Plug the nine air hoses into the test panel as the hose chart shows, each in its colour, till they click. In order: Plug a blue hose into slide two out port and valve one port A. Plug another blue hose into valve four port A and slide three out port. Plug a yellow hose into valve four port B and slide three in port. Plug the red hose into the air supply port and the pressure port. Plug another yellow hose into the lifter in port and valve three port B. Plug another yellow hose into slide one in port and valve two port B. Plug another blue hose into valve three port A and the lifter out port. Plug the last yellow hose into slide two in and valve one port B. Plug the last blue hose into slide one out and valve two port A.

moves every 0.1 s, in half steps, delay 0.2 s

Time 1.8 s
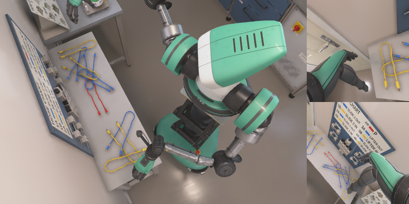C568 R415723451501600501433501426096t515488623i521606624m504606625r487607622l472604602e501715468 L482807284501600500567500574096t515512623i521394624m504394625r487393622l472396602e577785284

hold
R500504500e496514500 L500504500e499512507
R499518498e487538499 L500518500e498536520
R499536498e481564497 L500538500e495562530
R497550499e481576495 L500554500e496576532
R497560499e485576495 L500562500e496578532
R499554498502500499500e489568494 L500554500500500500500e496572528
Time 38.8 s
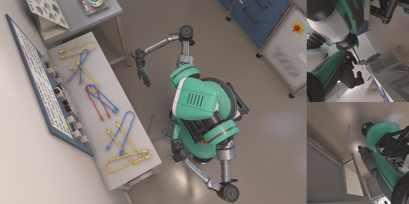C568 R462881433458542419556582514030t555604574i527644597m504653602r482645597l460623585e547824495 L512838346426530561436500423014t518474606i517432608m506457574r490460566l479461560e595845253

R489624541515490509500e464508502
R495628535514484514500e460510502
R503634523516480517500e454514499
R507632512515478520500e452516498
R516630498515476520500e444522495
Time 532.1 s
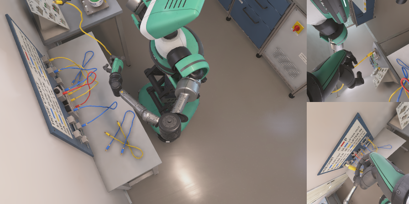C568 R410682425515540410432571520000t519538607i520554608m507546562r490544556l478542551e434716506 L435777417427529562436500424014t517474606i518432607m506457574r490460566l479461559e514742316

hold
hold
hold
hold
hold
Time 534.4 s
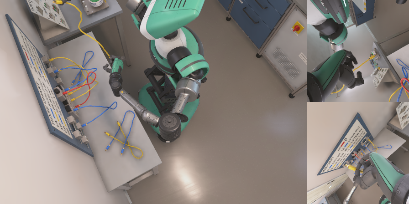C568 R410682425515540410432571520000t519538607i520554609m507546562r490544556l478542551e434716506 L435777417427529562436500424014t517474606i518432607m506457574r490460566l479461559e514742316

L501538534507522491500
L500556548510532487500
L498558553512534487500
L492546553509526490500
L485526547506516493500
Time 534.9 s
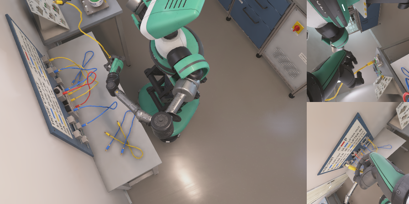C568 R410682425515540410432571520000t519538607i520554609m507546562r490544556l478542551e434716506 L435788427445530578421512440014t517474606i518432607m506457574r490460566l479461559e503750321

L480510541
L480504534
L485500521
Le492492508
hold
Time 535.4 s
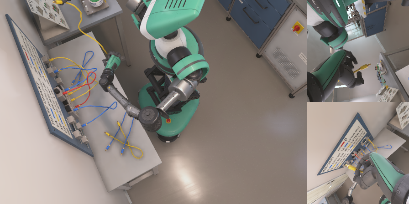C568 R410682425515540410432571520000t519538607i520554609m507546562r490544556l478542551e434716506 L431790436449530581419514443014t517474606i518432607m506457574r490460566l479461559e492754329

hold
hold
hold
L498500505509498507500t500497500i500502500
L495500509521496515500t500498500
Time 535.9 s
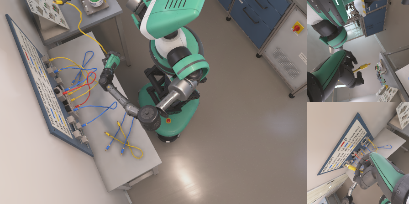C568 R410682425515540410432571520000t519538607i520554609m507546562r490544556l478542551e434716506 L431790436449530581419514443014t517474606i518432607m506457574r490460566l479461559e492753329

L495502509525496518500t501491497i501508497m500500498r500500498l500499499
L496502506521496515500t500498500i500503500m500499500r499500500l500500501
L497500503512498508500t500495498i500506498m500500499r500500499l500500499
Lt499503502i499499502m500500501r500500501l500500501
Lt500499500i500503500l501500500
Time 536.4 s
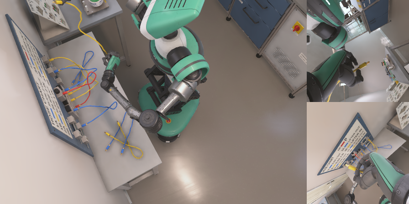C568 R410682425515540410432571520000t519538607i520554609m507546562r490544556l478542551e434716506 L430790438444511582419514443006t518468605i518438606m506456573r490460565l479461559e494765329

Lt500501501i500501501l500500501
Lt500496501i500504501
Lt500496501i500504501
Lt500496500i501505500
Li501505500
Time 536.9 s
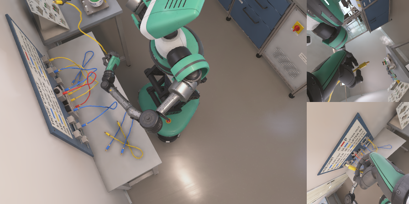C568 R410682425515540410432571520000t519538607i520554609m507546562r490544556l478542551e434716506 L430790438444511582419514443001t517465607i518442608m506457574r490460566l478461560e494765329

Lt500498500i501505500
Lt500502500i500501500
Lt501493496i501508495m500500499r500500499l501500499
Lt502485491i503515490m500500497r500500497l501500497
Lt502480487i504519486
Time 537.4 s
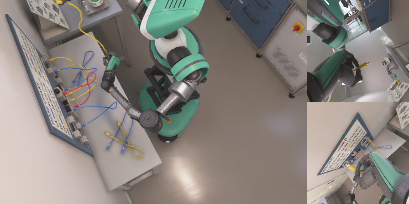C568 R410682425515540410432571520000t519538607i520554609m507546562r490544556l478542551e434716506 L430790438444511582419514443000t518465607i519446608m506457574r490460566l478461560e494765329

Lt502481488i504518487m500500497r500500497l501500497
Lt502484491i503514491m500500497r500500497l501499497
Lt501489494i502511494m500500497
Lt501490495i502510495m500500497r500500497l500500498
Li502510494m500500497r500499497l500500498
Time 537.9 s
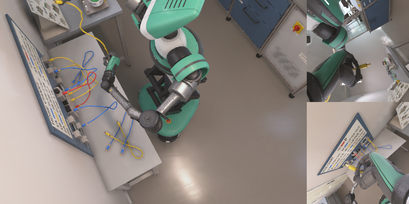C568 R410682425515540410432571520000t519538607i520554609m507546562r490544556l478542551e434716506 L430790438444511582419514443000t518463606i519447608m506456569r490460561l479460555e494765329

Lm500500497l500500498
Lm500500497r500499498l500499498
Lr500499498
L501500502501500502500m500499498l500499499
Lr499499499l500499499
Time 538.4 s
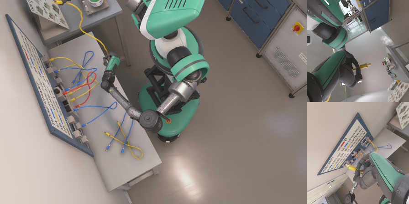C568 R410682425515540410432571520000t519538607i520554609m507546562r490544556l478542551e434716506 L430790438444511582419514443000t518463606i519447608m506456564r490459557l479460552e494765329

L501500502503500501500m500499499r499499499
hold
L500500500r500499499
hold
hold
